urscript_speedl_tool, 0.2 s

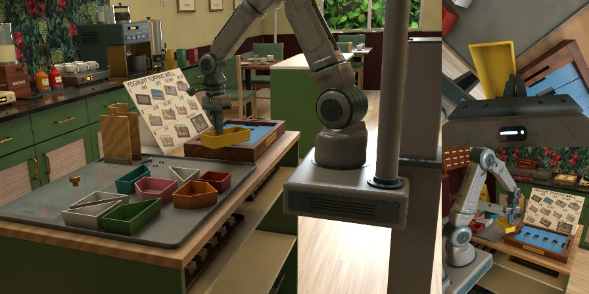R -21 383 1503, 6 99 -9, -56 11 82, 3. Base. Camera 493, -1 28 96, 100 4 0

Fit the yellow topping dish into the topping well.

speedl(in_tool([-0.185, 0.151, -0.017, 0.01, 0.04, 0.26]), a=5)
rq_move(255)
set_base([0.000, 0.000, 0.00])
